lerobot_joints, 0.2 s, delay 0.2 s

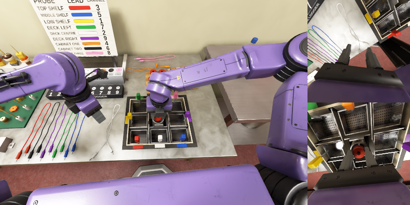R joints 116 29 64 122 81 81 65, 371 -53 114, 0 0 -100, -6 -100 0, 37. L joints 111 62 87 134 -33 -115 -121, 349 179 217, -1 0 -100, -78 -62 1, 46. Torso joints 700. Base. Head -6 57. Camera 120 -7 622, 54 -5 -84, -10 -100 0
{"right_j1.pos": 116.1, "right_j2.pos": 28.8, "right_j3.pos": 64.2, "right_j4.pos": 121.6, "right_j5.pos": 81.1, "right_j6.pos": 80.6, "right_j7.pos": 65.5, "right_grip.pos": 39, "left_j1.pos": 111.1, "left_j2.pos": 62.1, "left_j3.pos": 86.7, "left_j4.pos": 134.0, "left_j5.pos": -33.5, "left_j6.pos": -115.4, "left_j7.pos": -120.8, "left_grip.pos": 49, "t1.pos": 699.6, "forward.pos": 0.0, "left.pos": 0.0, "turn_left.pos": 0.0, "pan.pos": -5.7, "tilt.pos": 57.3}

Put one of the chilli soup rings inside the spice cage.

{"right_j1.pos": 115.1, "right_j2.pos": 28.4, "right_j3.pos": 63.4, "right_j4.pos": 121.5, "right_j5.pos": 80.0, "right_j6.pos": 79.4, "right_j7.pos": 66.4, "right_grip.pos": 36, "left_j1.pos": 111.1, "left_j2.pos": 62.1, "left_j3.pos": 86.7, "left_j4.pos": 134.0, "left_j5.pos": -33.5, "left_j6.pos": -115.4, "left_j7.pos": -120.8, "left_grip.pos": 49, "t1.pos": 699.6, "forward.pos": -0.1, "left.pos": 0.0, "turn_left.pos": 0.0, "pan.pos": -5.8, "tilt.pos": 57.2}
